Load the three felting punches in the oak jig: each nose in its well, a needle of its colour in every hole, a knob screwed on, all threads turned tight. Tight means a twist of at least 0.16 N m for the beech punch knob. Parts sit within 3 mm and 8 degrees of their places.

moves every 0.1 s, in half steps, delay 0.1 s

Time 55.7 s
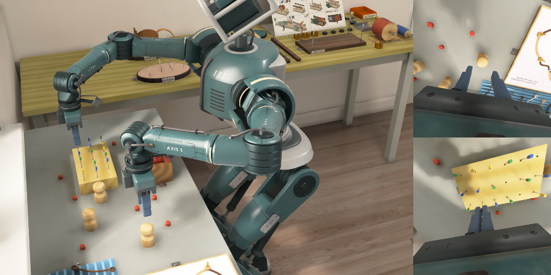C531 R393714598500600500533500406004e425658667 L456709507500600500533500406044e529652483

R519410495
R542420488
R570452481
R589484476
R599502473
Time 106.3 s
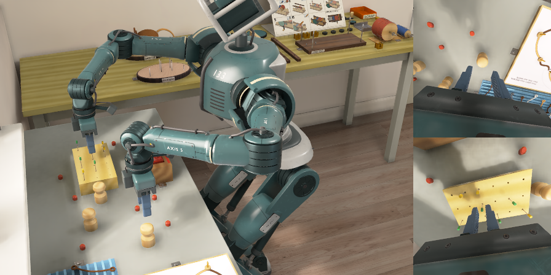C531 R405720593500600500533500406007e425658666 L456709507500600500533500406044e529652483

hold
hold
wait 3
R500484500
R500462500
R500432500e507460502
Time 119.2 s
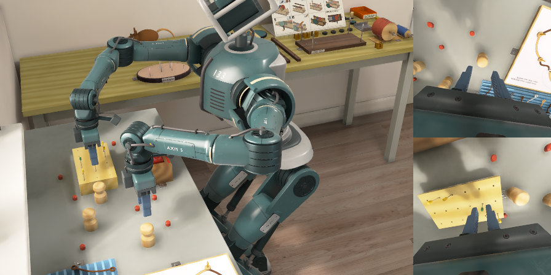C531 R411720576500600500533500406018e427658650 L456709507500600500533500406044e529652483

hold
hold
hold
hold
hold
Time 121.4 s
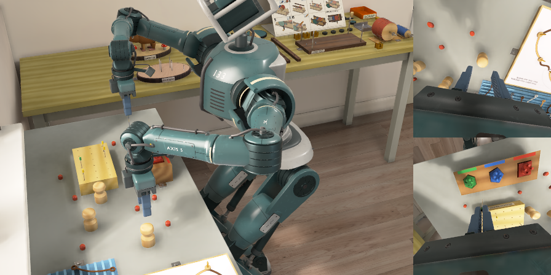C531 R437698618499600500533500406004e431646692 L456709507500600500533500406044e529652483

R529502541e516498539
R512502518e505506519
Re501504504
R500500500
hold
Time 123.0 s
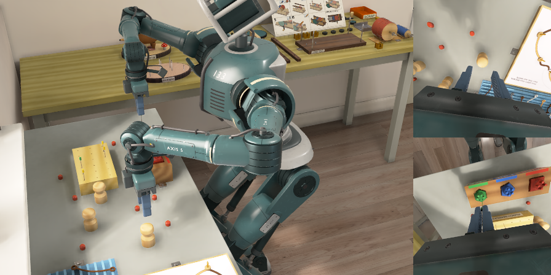C531 R442707622500600500533500406004e432650697 L456709507500600500533500406044e529652483

R499558498
R499552498
R499536498e496512495
R500522500500500500510e499502498
hold
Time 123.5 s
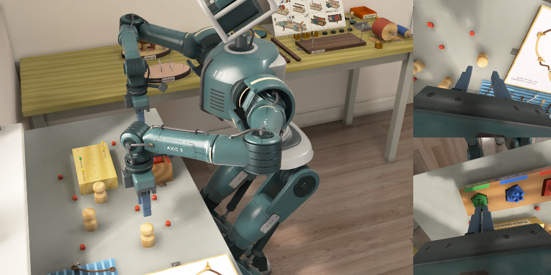C531 R442717621500600500533500406004e431654696 L456709507500600500533500406044e529652483

hold
hold
hold
hold
hold
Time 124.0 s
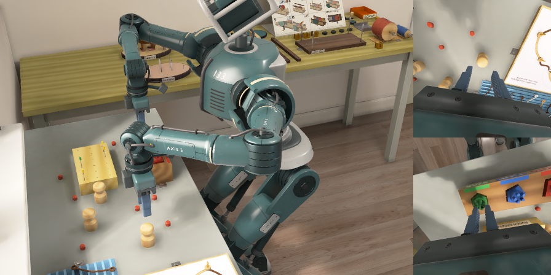C531 R442717621500600500533500406014e431654696 L456709507500600500533500406044e529652483

hold
hold
R492490494500500500504
R482482484
R461486465
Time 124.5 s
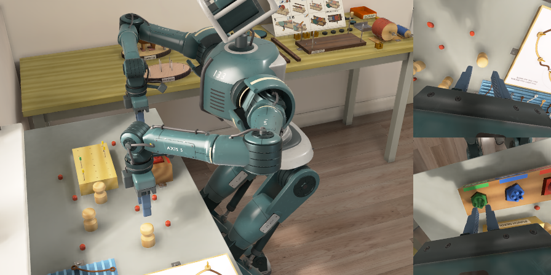C531 R440715620500600500533500406018e431653695 L456709507500600500533500406044e529652483

R441496447
R427500433
R424498430
R422498430
R422500430e489500426
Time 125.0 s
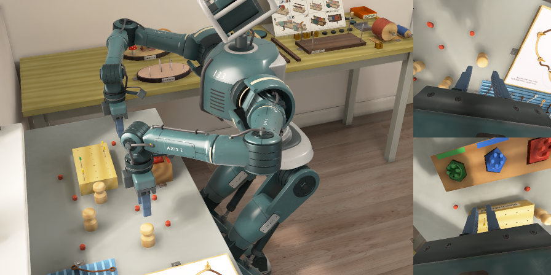C531 R423715603501600500533500406018e426655679 L456709507500600500533500406044e529652483

R422500430e493498425
R423500431
R422500430
R427502436
R444510450
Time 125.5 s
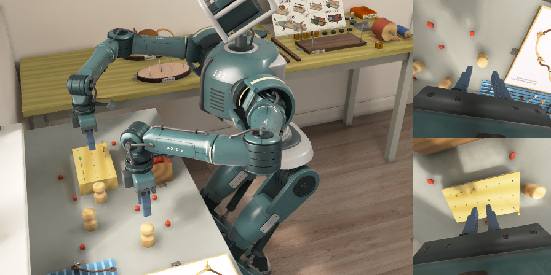C531 R403715585501600501533500406018e426656657 L456709507500600500533500406044e529652483

R463522468
R482526484
R493524495
R499514498
R500504500498500501500
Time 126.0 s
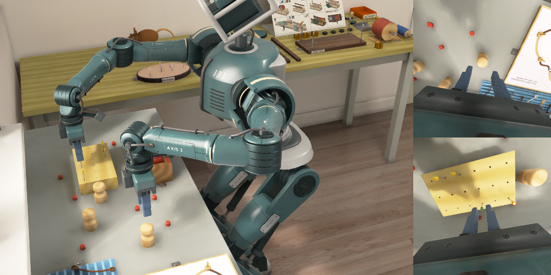C531 R398720581501600501533500406018e426660651 L456709507500600500533500406044e529652483

hold
R501500502500500500482
R500500500
hold
R500500500
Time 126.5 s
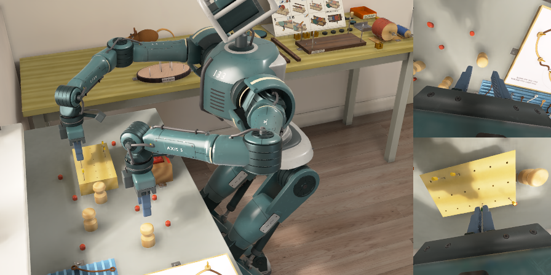C531 R398721581500600500533500406004e426660651 L456709507500600500533500406044e529652483

hold
hold
R500484500
R500462500
R500430500
R503410503
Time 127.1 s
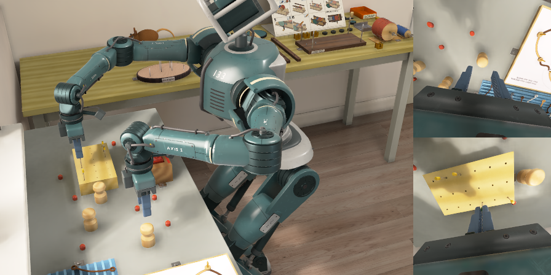C531 R398715581501600500533500406004e427656651 L456709507500600500533500406044e529652483

R522412521
R543428540
R562462560
R575490573
R580504579e504490596
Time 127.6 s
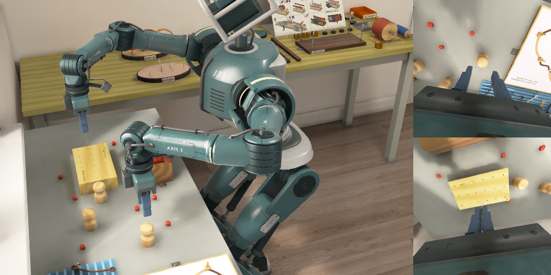C531 R410698592500600500533500406004e427648667 L456709507500600500533500406044e529652483

R583504579e510490590
R583504579e513494585
R582504578
R581504576
R577504571
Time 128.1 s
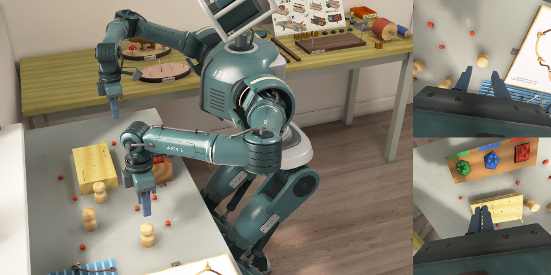C531 R429698611499600500533500406004e430647689 L456709507500600500533500406044e529652483

R559502555
R539502538
R520502518
hold
R500500500
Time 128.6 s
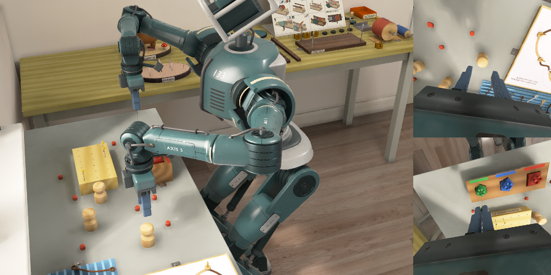C531 R440698622500600500533500406004e433647697 L456709507500600500533500406044e529652483

hold
R501500502
R508502506
R515506511
R510512510
R504518505
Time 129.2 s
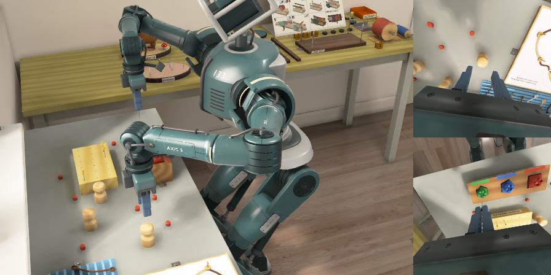C531 R441699623500600500533500406004e434648699 L456709507500600500533500406044e529652483

R500518500e500502500
R500520500e500502500
R500532500e497512500
R499546498e494520499
R497556500
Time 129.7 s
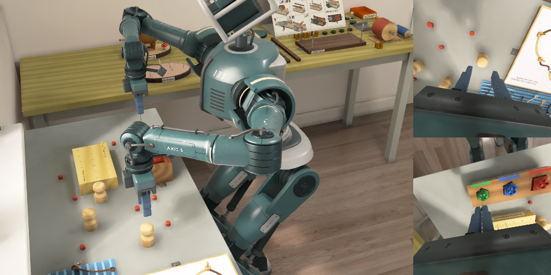C531 R442707624500600500533500406004e433651699 L456709507500600500533500406044e529652483

R497556500
R500544500
R500528500500500500510
R500514500
hold
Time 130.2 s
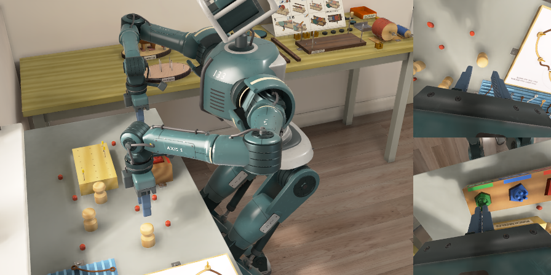C531 R441717623500600500533500406012e432656698 L456709507500600500533500406044e529652483

hold
hold
hold
hold
R498486501500500500540 L500500500500490500520
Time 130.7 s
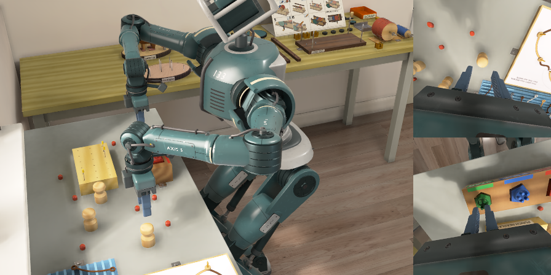C531 R441717624500600500533500406014e432656699 L456709507500600500533500406044e529652483

R495472507500500500540 L500500500500480500500
R481466534500500500540 L500500500500472500500
R466468562500500500540 L500500500500468500500
R457470580e550500580 L500500500500464500500e500494500
R453474585 L500500500500464500500
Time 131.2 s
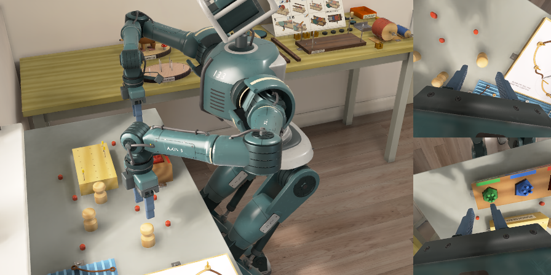C531 R435710635500600500533500406050e439655711 L456709507500600500556500417064e529651483

R452474586500500500500 L500502500500464500500
R452474586 L500504500500464500500
R450474588 L500506500500464500500
R453476585 L500508500500464500500
R454476582 L500516500500464500500
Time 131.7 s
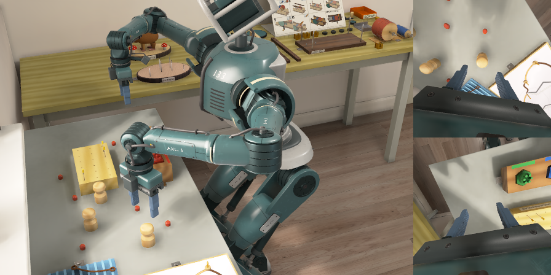C531 R423703656500600500533500406063e452658726 L456710507500600500578500437064e529652483

R455476578 L500524500500466500500
R466482559500500500500 L500530500500476500500
R478490539 L500532500500486500500e496500501
R490496519 L500520500
L500506500500498500500
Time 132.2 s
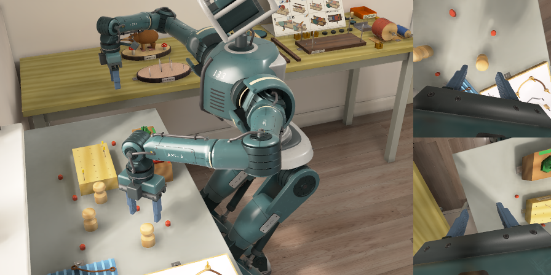C531 R414699671500600500533499406063e458660731 L456717507500600500590500456064e528652483

hold
R499500498
L500502500500500500492
L500512500
L500526500
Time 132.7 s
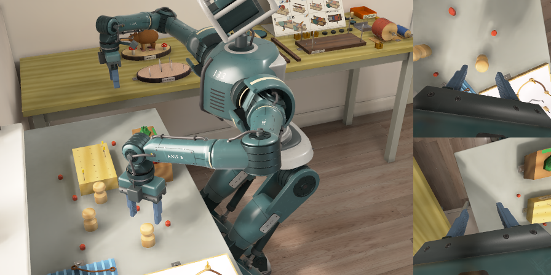C531 R414699672500600500533500406063e458660731 L456718507500600500590500457056e528653483

L502544499
L500558497
L499560498
L500556500
L500542500
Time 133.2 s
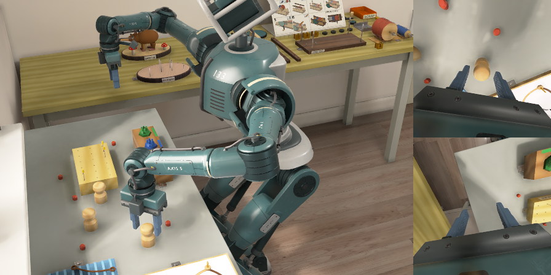C531 R414699672500600500533500406063e458660731 L456730507500600500590500457056e526657483

L502528499
L500512500
L500504500
hold
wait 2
L500500500500500500460
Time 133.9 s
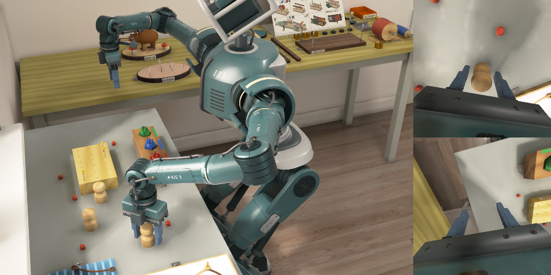C531 R414699672500600500533500406063e458660731 L457736507500600500590500457056e525658483

L500500500500500500460
L500500500500500500460
L500500500500500500460
hold
hold
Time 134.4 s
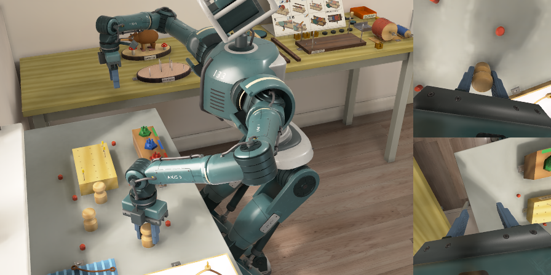C531 R414699672500600500533500406063e458660731 L457736507500600500590500457036e525658483

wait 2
L500484500
L500464500
L500436500e511478501
L500414503e513470503
L498400510e508470504
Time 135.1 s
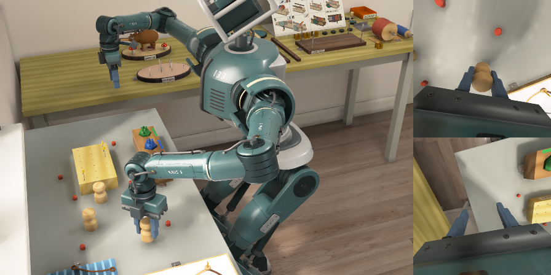C531 R414699672500600500533500406063e458660731 L456723507499600500590500457036e528654483

L499406524e499470506
L496434555502498499500e480466511
L492468587500496500500e460470515
L489492603499494498500e443478519
L490498607500494500500e437478524
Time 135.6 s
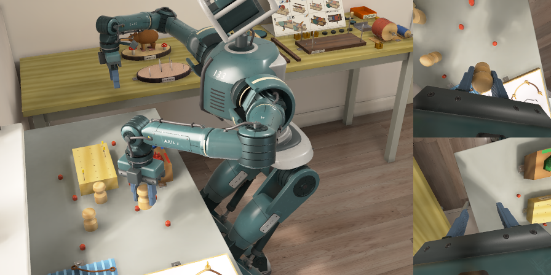C531 R414699672500600500533500406063e458660731 L455709520500600499591500459036e520647486

L491500606502494499500e436474529
L490500607503494500500e431474536
L488500608e429476540
L490502607500496500500e426476548
L490502604500494500500e426476555
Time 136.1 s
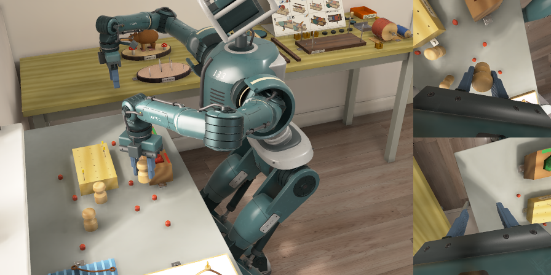C531 R414699672500600500533500406063e458660731 L452709551500600500593500463036e502640496

L488500605500494500500e429478561
L488500605501494502500e433482566
L490500604501494502500e435486572
L490498607502494499500e439488576
L488500605502496499500e444490583
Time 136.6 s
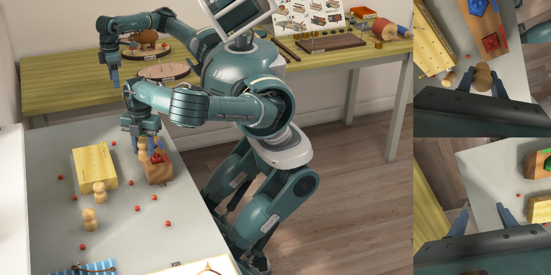C531 R414699672500600500533500406063e458660731 L450709577500600500595500468036e483635515

L487500604500496500500
L488498605501494502500
L490500607501494502500
L490500604501496502500
L489500603500496500500
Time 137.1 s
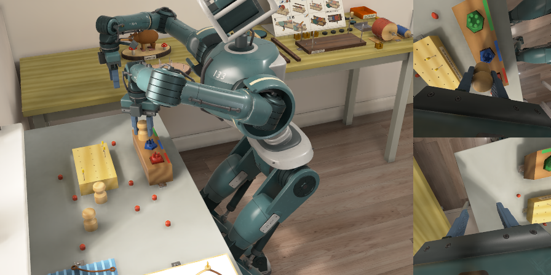C531 R414699672500600500533500406063e458660731 L447709605500600500596500473036e471635539

L489500597500494500500
L493500576e489502571
L495500548501498502500
L497500521
hold
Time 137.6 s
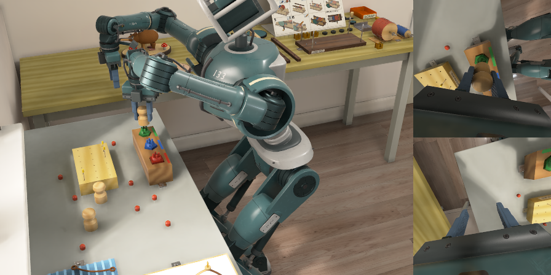C531 R414699672500600500533500406063e458660731 L445709625500600500597500476036e468636555

L500500500
hold
hold
L499508498
L499518498
L500524500
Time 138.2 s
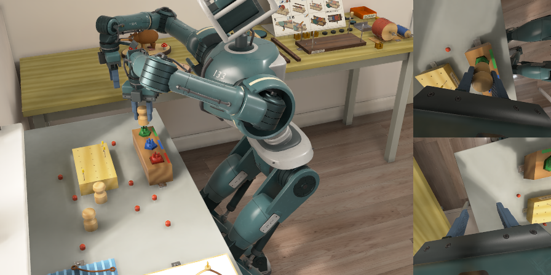C531 R414699672500600500533500406063e458660731 L445711625500600500597500476036e467637555

L500524500
L502524499
L502520499
L500514500
L500512500
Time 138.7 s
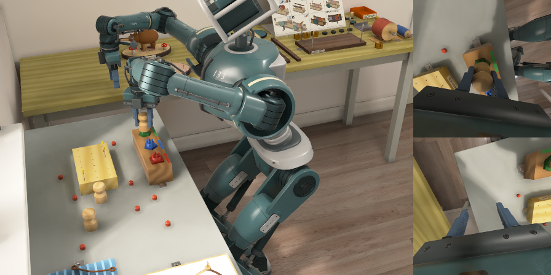C531 R414699672500600500533500405063e458660731 L445717625500600500597500476036e466640555

hold
hold
hold
hold
L500504500500544500500
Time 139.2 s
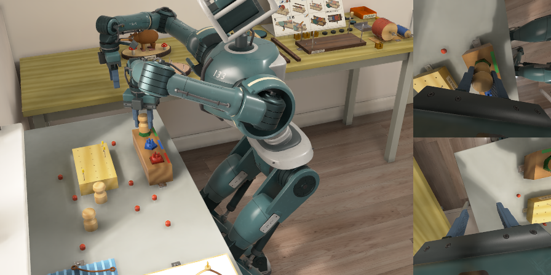C531 R414699672500600500533500406063e458660731 L445717625500600500596500473036e466640555

L500504500500586500500e493518495
L499504498500606500500
L499504498500610500500
L499504498500610500500e494522492
L499504498500608500500
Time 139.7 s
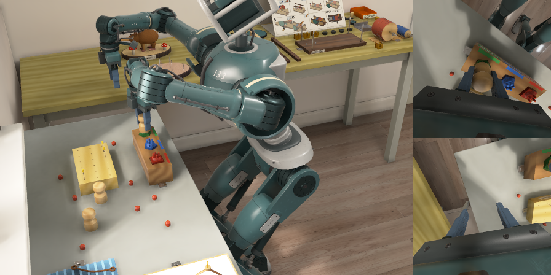C531 R414699672500600500533500406063e458660731 L445717625500600500535500406036e464645553

L500506497500608500500
R500500500 L500506497500610500500e495522494
L500506497500610500500
L500506497500608500500
L500506497500608500500e497512497
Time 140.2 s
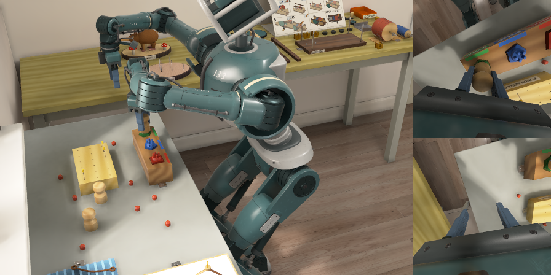C531 R414699672500600500533500406063e458660731 L445717625500600501449501414036e463651552

L500506497498608501500
L500506497498610501500
L500506497499608498500
L499506496499608498500e497516497
L499506496500610500500
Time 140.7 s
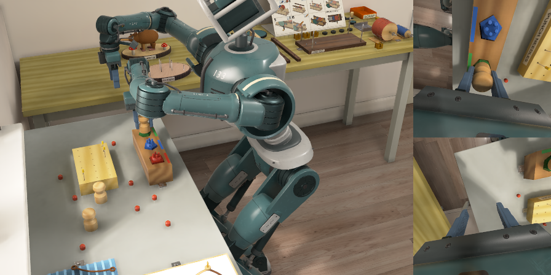C531 R414699672500600500533500406063e458660731 L445717625500600501400500493036e463654551

L499506496498610501500
L499506496498610501500e499510498
L499506496497610500500
L499506496499610498500
L499506496500610500500e499510498
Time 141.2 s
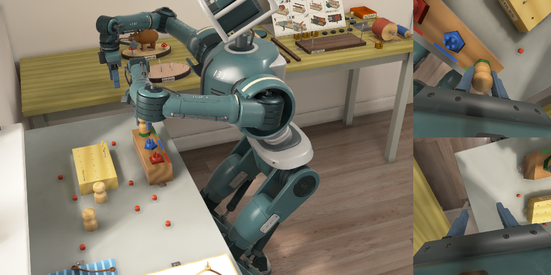C531 R414699672500600500533500405063e458660731 L445717625500600500439500579036e462657551

L499506496500608500500
L497506497498608501500
L497506497498608501500
L497506497500608500500e498508501
L497506497500610500500
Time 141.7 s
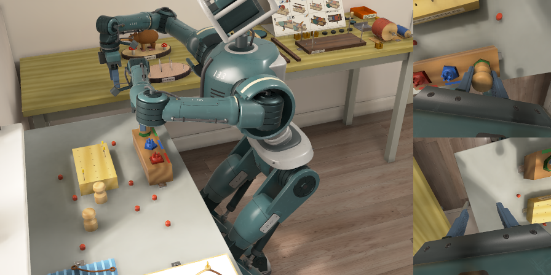C531 R414698672500600500533500406063e458660731 L445717625500600501531499595036e462659551

L497508497498610501500
L497508497498602501510e500506497
L497508497500564500500
L499506498499524498500
hold
